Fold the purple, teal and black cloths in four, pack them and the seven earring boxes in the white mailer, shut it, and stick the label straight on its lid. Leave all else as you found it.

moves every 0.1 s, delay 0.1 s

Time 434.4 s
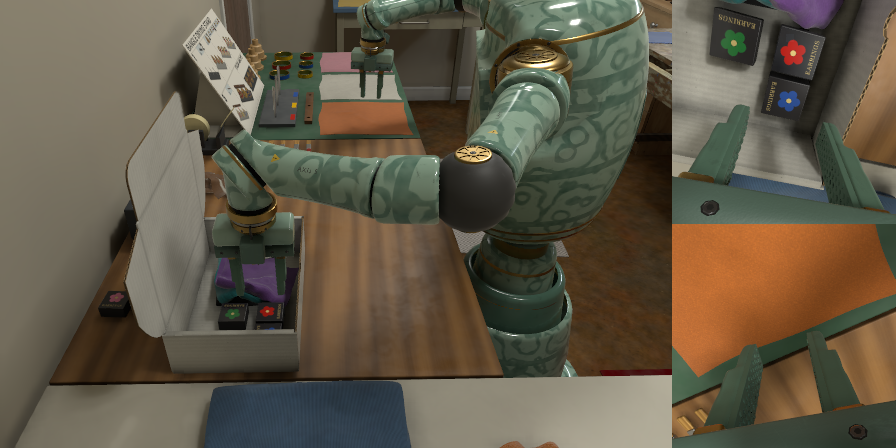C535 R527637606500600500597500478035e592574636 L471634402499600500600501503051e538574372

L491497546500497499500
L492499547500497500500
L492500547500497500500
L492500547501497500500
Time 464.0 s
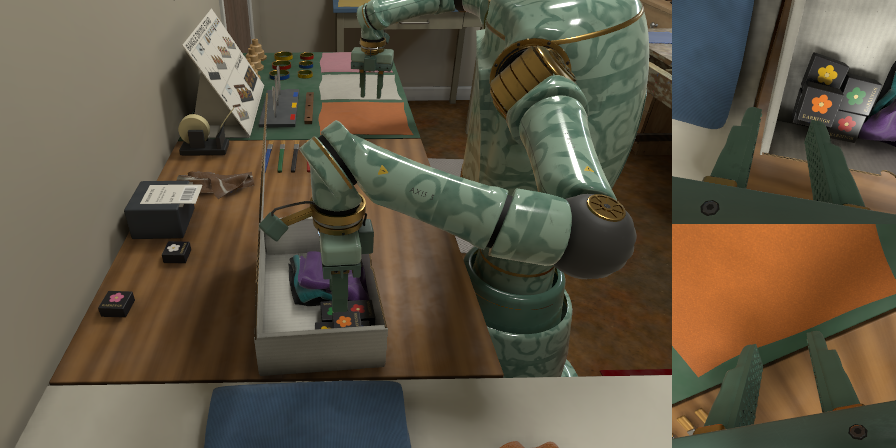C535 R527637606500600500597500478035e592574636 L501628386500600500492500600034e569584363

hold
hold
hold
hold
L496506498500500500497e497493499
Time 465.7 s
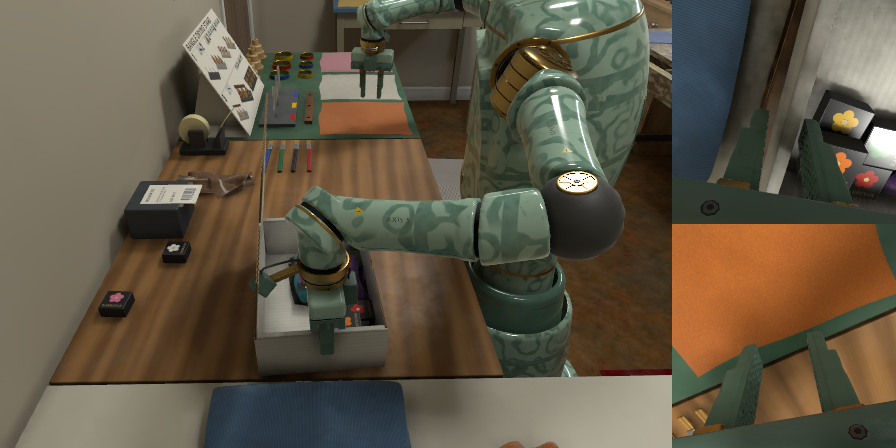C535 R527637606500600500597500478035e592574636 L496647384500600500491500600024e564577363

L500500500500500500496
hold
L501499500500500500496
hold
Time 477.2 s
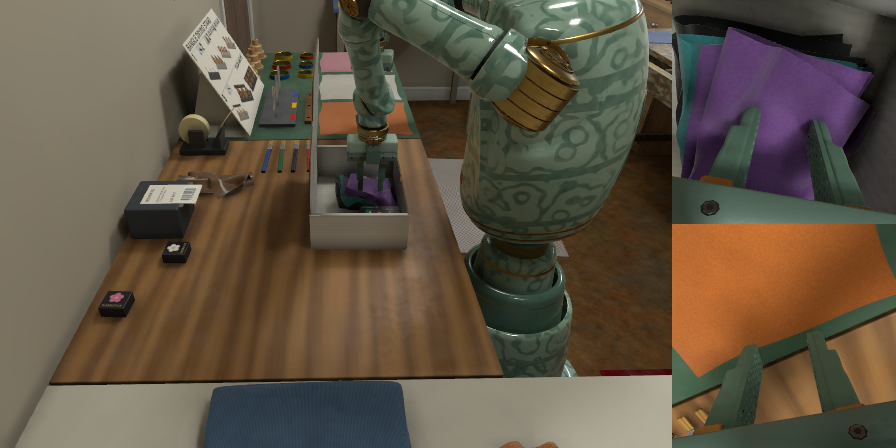C535 R527637606500600500597500478035e592574636 L522657514500600500600500500036e514541477

hold
hold
L501501500
L500502500e496505497
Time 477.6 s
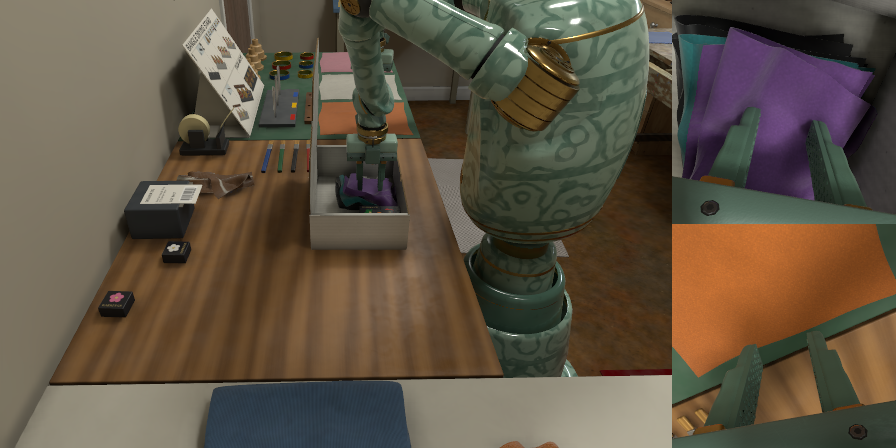C535 R527637606500600500597500478035e592574636 L522657514500600500600500500036e514541477

L500502500e495506496
L500502499e495505495
Le497503497
hold
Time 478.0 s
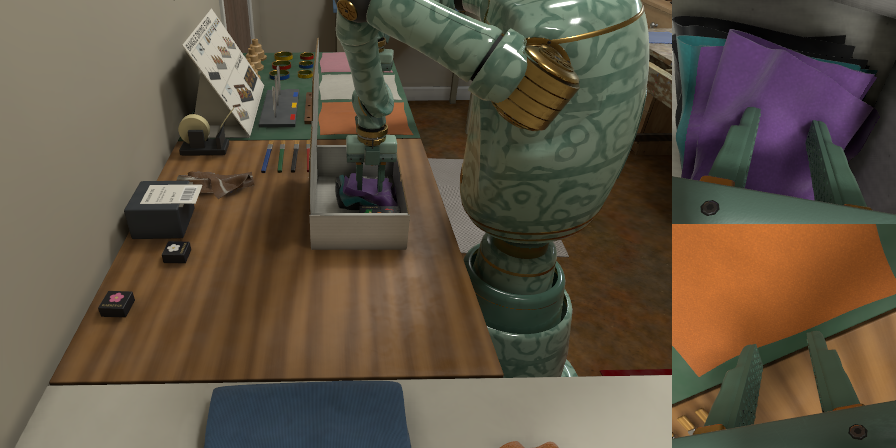C535 R527637606500600500597500478035e592574636 L521658514500600500600500500036e512543475

L500500500
hold
hold
hold
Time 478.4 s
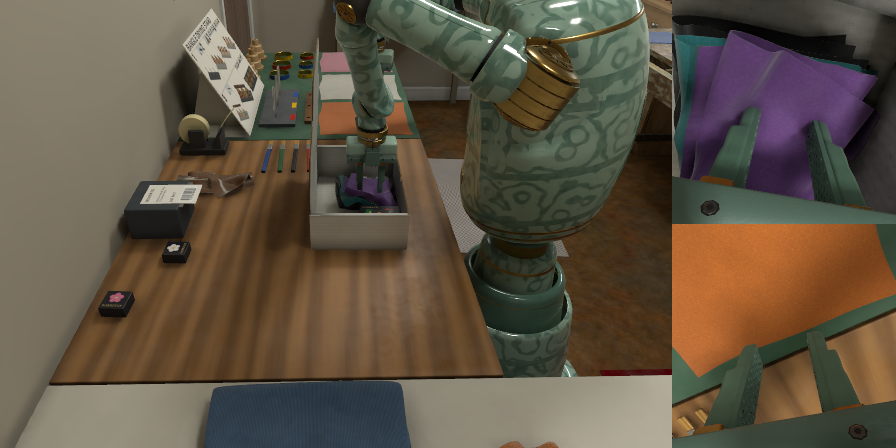C535 R527637606500600500597500478035e592574636 L521659514500600500600500500036e511543475

L498500500e497502496
L496500500e494506493
L495500499e493505491
L495499500e494506492
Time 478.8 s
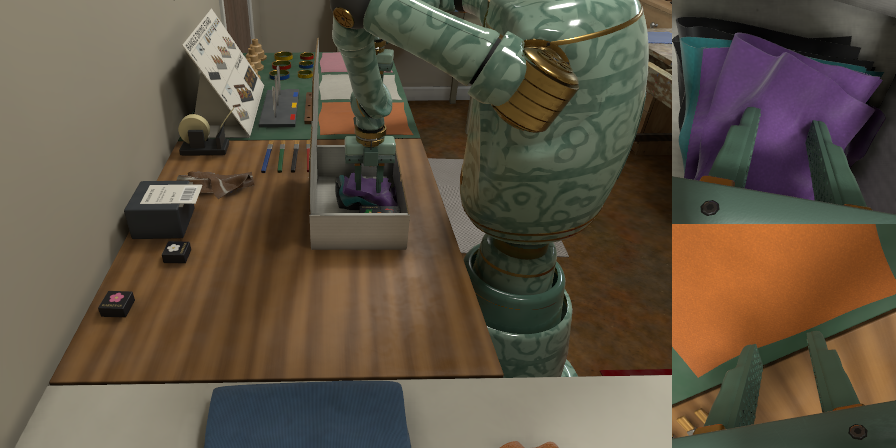C535 R526637606500600500597500478035e592574636 L520659514500600500600500500036e510545474

L495500500e494506492
L495501500e495507494
L497500500e497504496
hold
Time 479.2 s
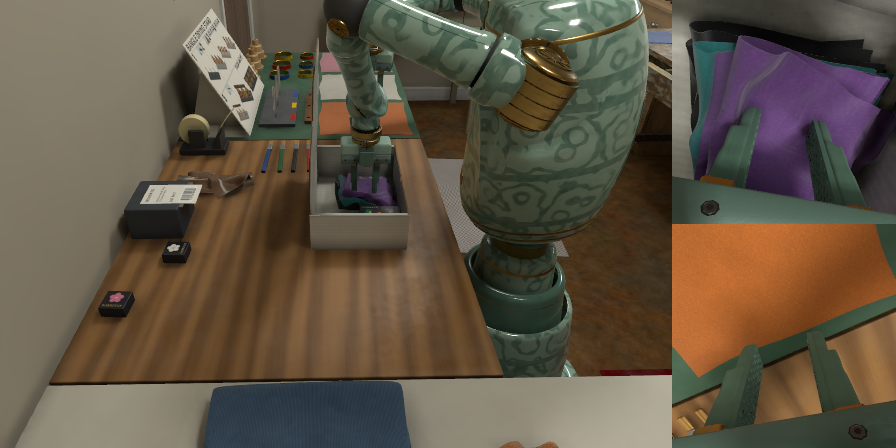C535 R526637606500600500597500478035e592574636 L518659514500600500600500500036e508547470

hold
hold
L500501500
L499502500e496505495
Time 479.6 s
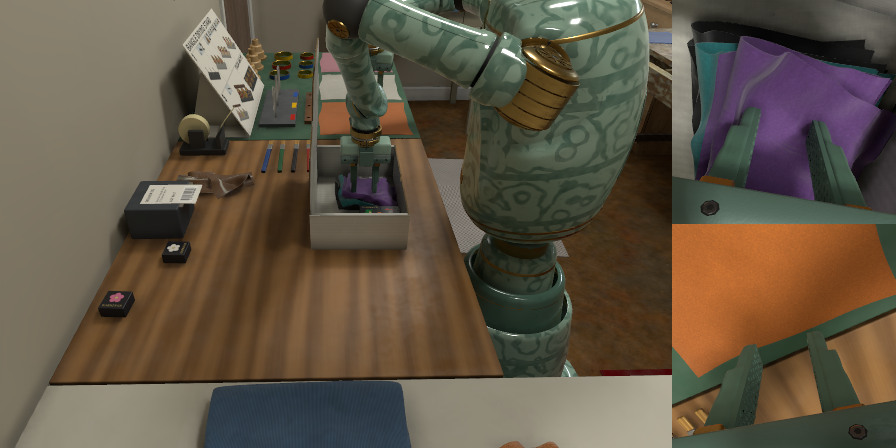C535 R527637606500600500597500478035e592574636 L518659514500600500600500500036e507547470

L497502499e494508492
L495501499e494508491
L494501499e495507492
L495501500e495507492
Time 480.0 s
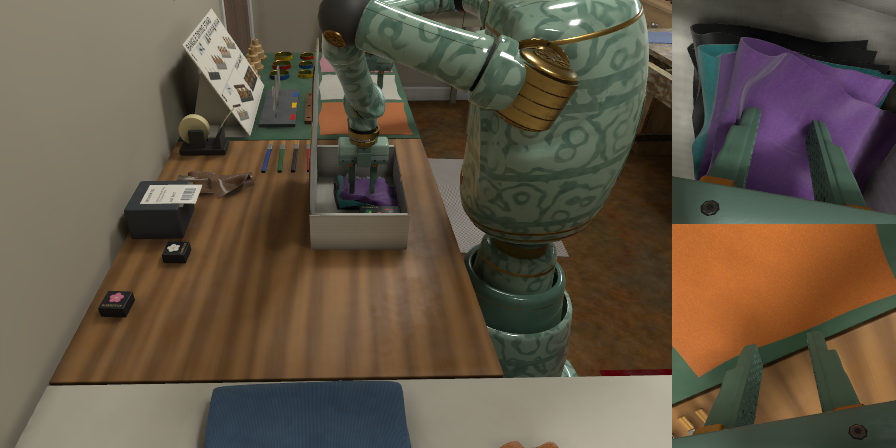C535 R527637606500600500597500478035e592574636 L516659514500600500600500500036e505550467

L495501500e495508492
L494501499e495508491
L494501499e496508493
L495501500e496508493
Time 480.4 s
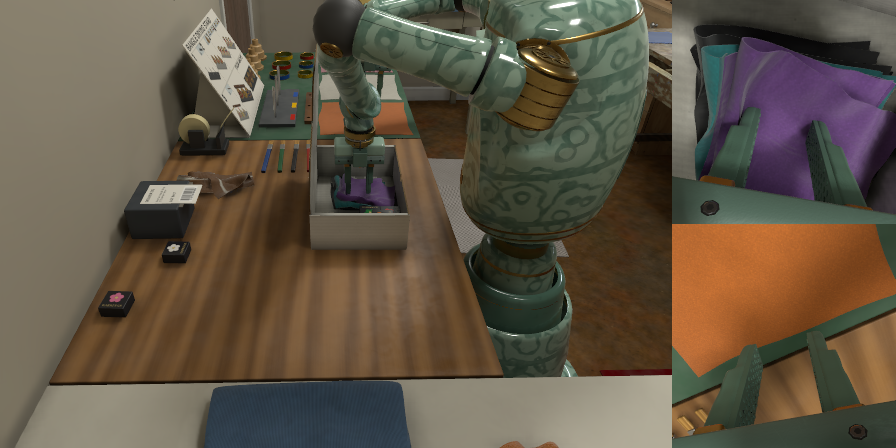C535 R527637606500600500597500478035e592574636 L514659514500600500600500500036e503553464

L496501500
hold
hold
hold
hold
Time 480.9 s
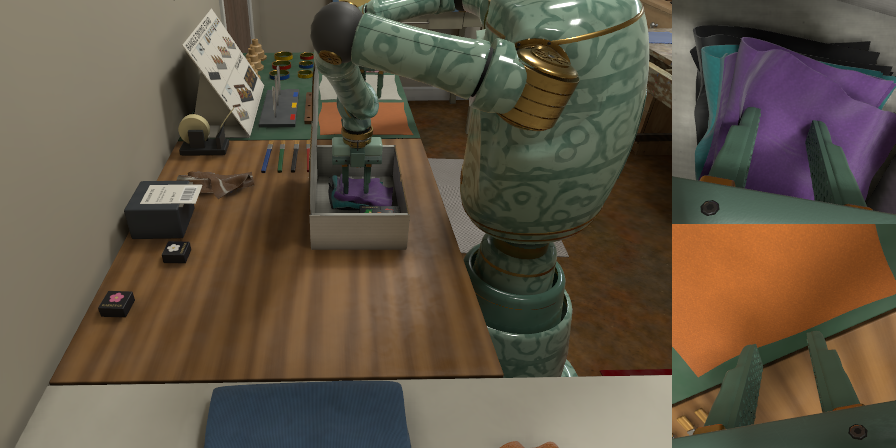C535 R527637606500600500597500478035e592574636 L513659514500600500600500500036e502555462

hold
L500495499
L500489499
L501487500
L502487500
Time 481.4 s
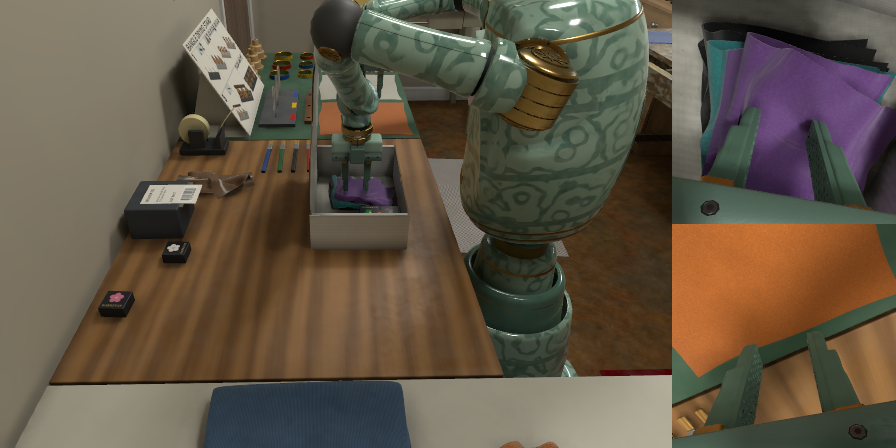C535 R526637606500600500597500478035e592574636 L513657514500600500600500500036e503553461

L506492500
L511497501
L513500501
L513500501
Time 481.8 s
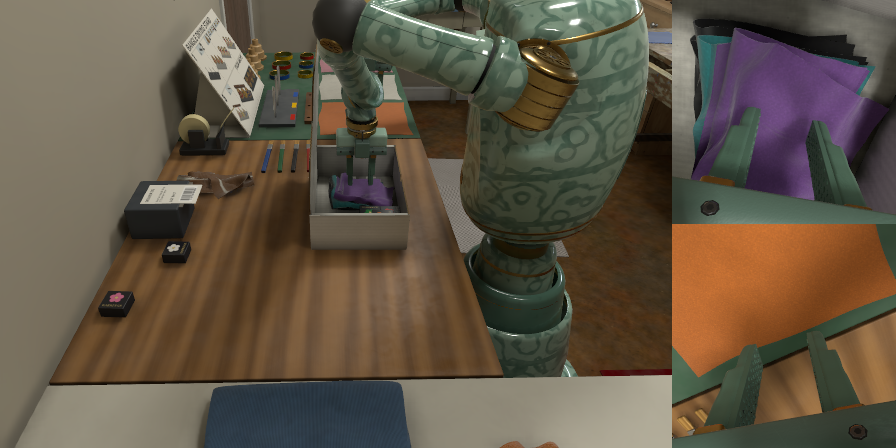C535 R527637606500600500597500478035e592574636 L515654514500600500600500500036e503550462

L509503501
L504507500
L501509500
L501508500
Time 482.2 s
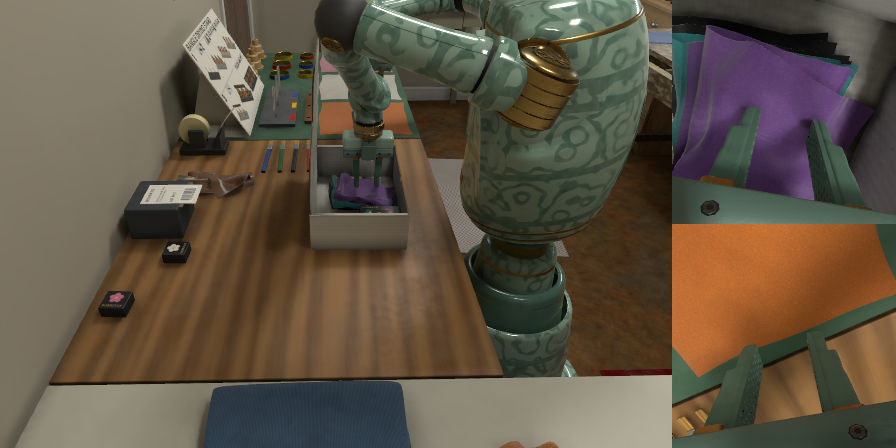C535 R527637606500600500597500478035e592574636 L519656514500600500600500500036e504551464

L498505499
L495501499
L493500499
L493500500
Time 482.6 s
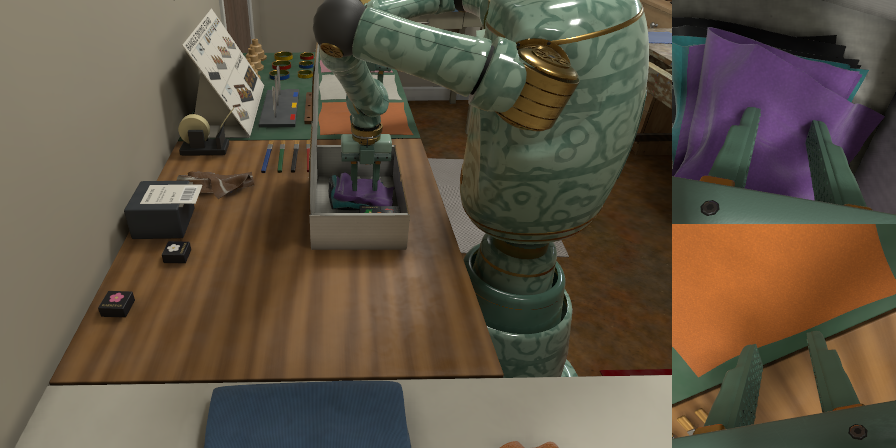C535 R527637606500600500597500478035e592574636 L518658514500600500600500500036e503553464

L494500500
L494499500
L493499500
L494499500
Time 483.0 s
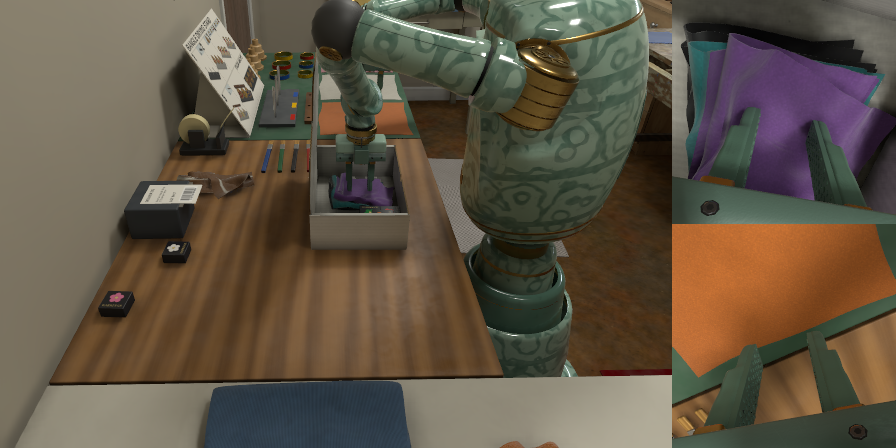C535 R527637606500600500597500478035e592574636 L515658514500600500600500500036e503554463

hold
L499500500
hold
hold
L501493499
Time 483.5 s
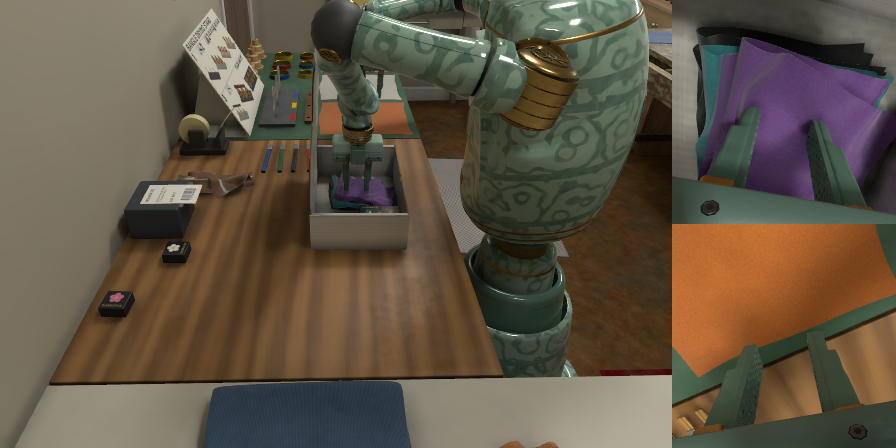C535 R527637606500600500597500478035e592574636 L513658514500600500600500500036e502554462

L502488499
L506492500
L511497501
L512499502
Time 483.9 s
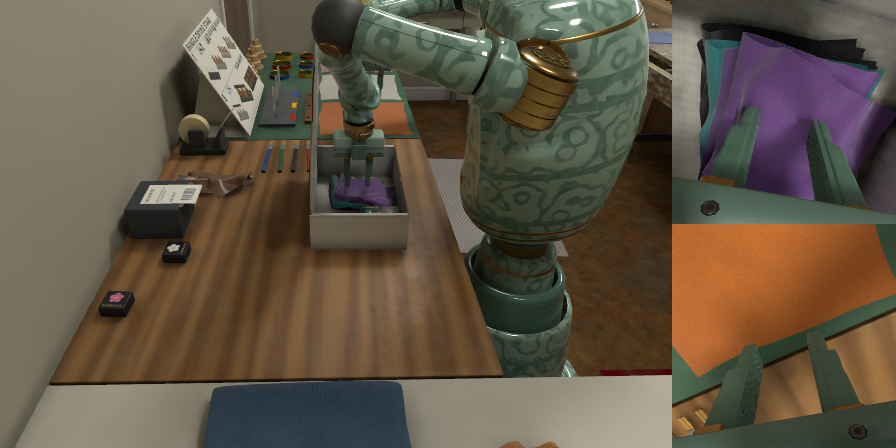C535 R527637606500600500597500478035e592574636 L515655514500600500600500500036e503552461

L511500501
L508503500
L505507500
L503509500
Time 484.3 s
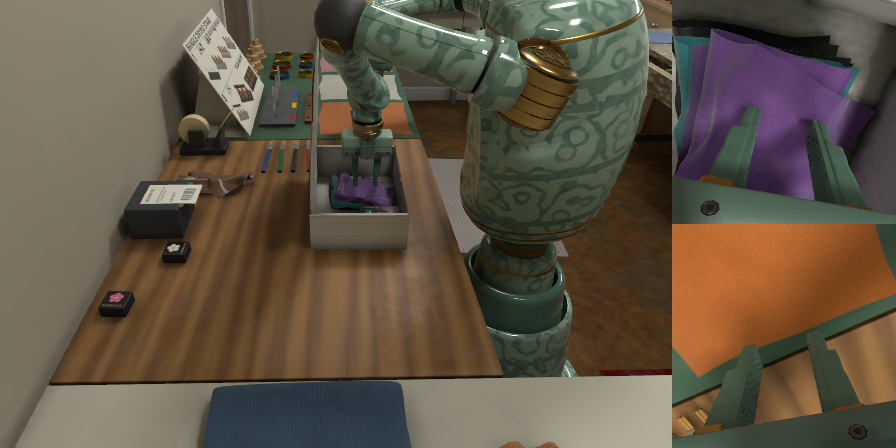C535 R527637606500600500597500478035e592574636 L519655515500600500600500500036e504551464

L501509500
L498505500
L496501499
L495500499e500498499
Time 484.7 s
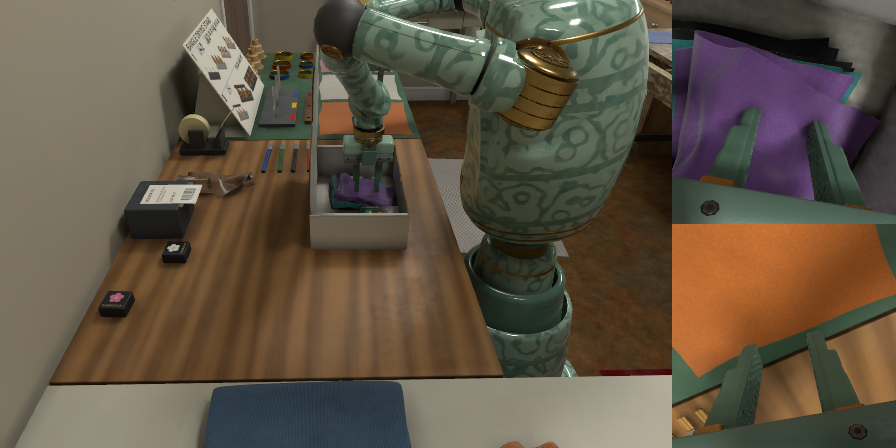C535 R527637606500600500597500478035e592574636 L519659515500600500600500500036e504554465

L494500500
L494499500
L494500500
L494500500
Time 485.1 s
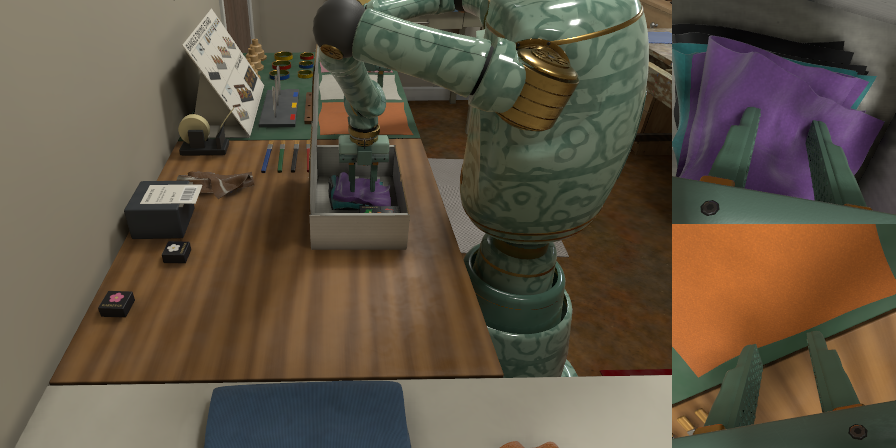C535 R527637606500600500597500478035e592574636 L517659515500600500600500500036e503554464

L495499500
L495499500
L495500500e497505494
Le497506494
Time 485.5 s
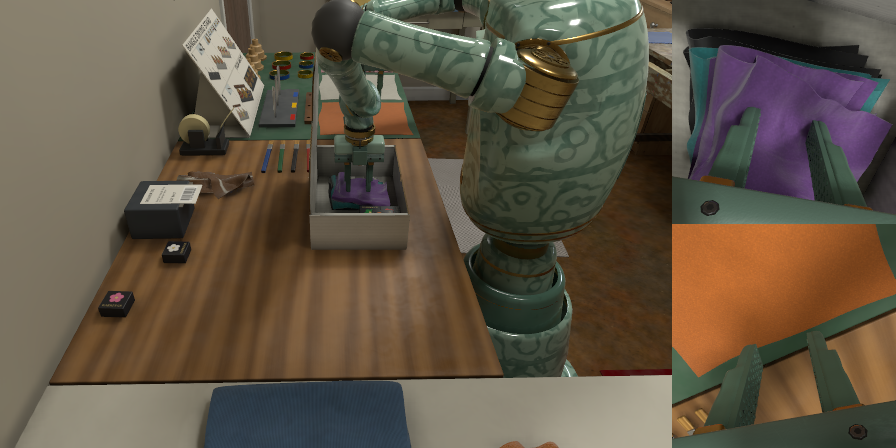C535 R527637606500600500597500478035e592574636 L514659515500600500600500500036e503554463

L499500499
hold
hold
L501493500
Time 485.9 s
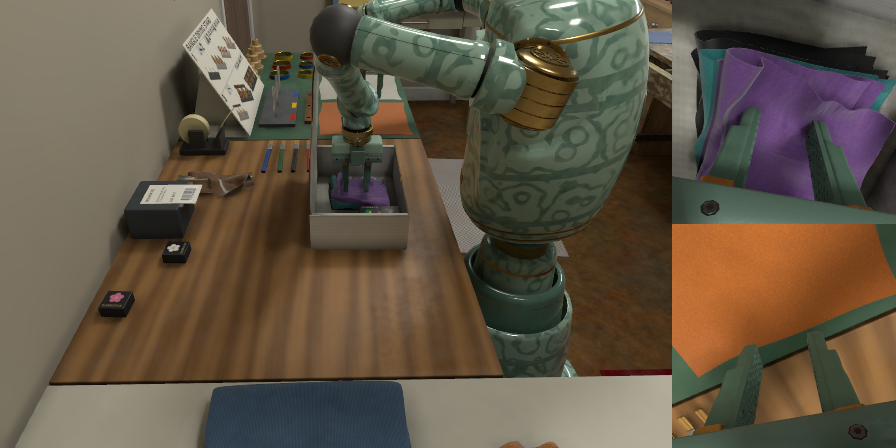C535 R527637606500600500597500478035e592574636 L513659515500600500600500500036e502556462

L502486500
L502484500
L503483499500500500503
L505482493
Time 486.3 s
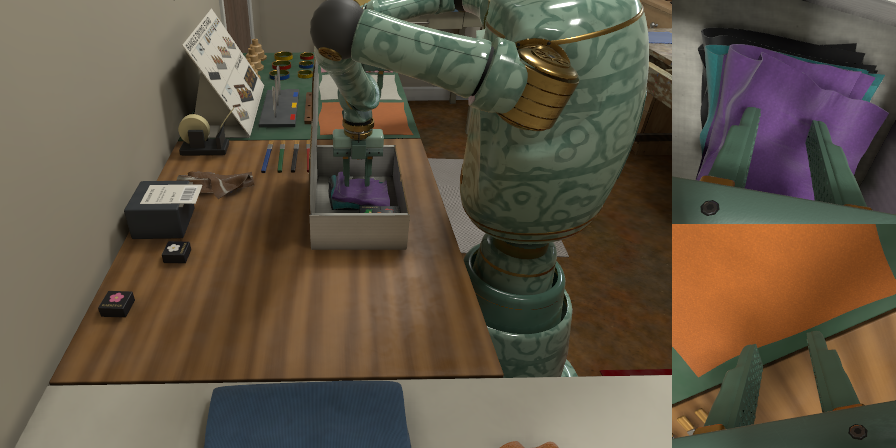C535 R527637606500600500597500478035e592574636 L514654515500600500600500500036e503552461

L508480487500500500503
L510480485
L510481483500500500503
L510489477
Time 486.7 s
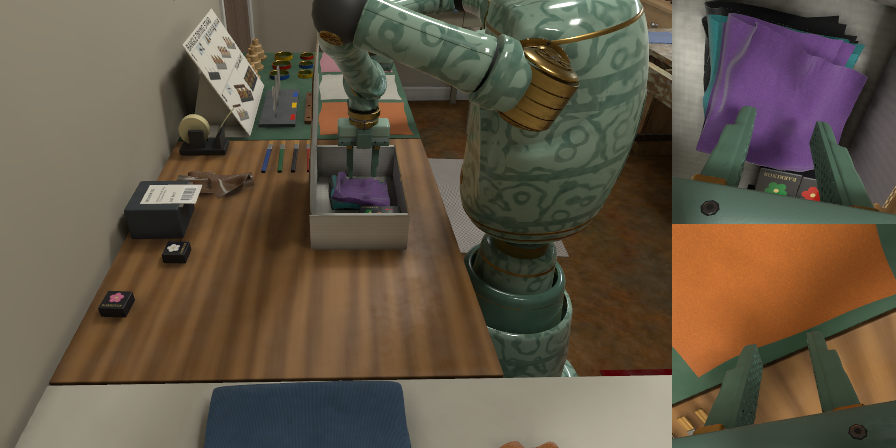C535 R527637606500600500597500478035e592574636 L517645510500600500600500500042e504545456

L511496470500500500503
L512499466
L512501467
L509506474
